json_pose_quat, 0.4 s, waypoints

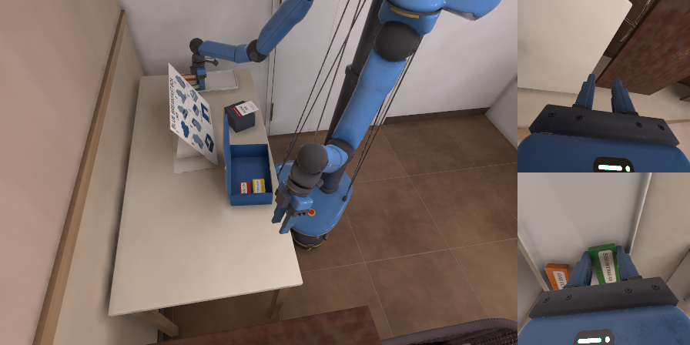R 435 -596 18, 7 -1 -100, 6 100 0, 44. L 540 430 272, 41 19 -89, -1 98 20, 32. Base. Camera 776 711 1002, -29 -52 -80, -89 46 3
{"right": {"position": [0.435, -0.596, 0.018], "rotation": [0.033, 0.030, 0.999, -0.002], "gripper": 0.044}, "left": {"position": [0.540, 0.430, 0.272], "rotation": [0.212, 0.015, 0.972, 0.102], "gripper": 0.032}, "base": [0.000, 0.000, 0.000]}

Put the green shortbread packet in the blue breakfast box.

{"right": {"position": [0.424, -0.567, 0.070], "rotation": [0.034, 0.035, 0.999, -0.003], "gripper": 0.042}, "left": {"rotation": [0.213, 0.014, 0.972, 0.103]}}
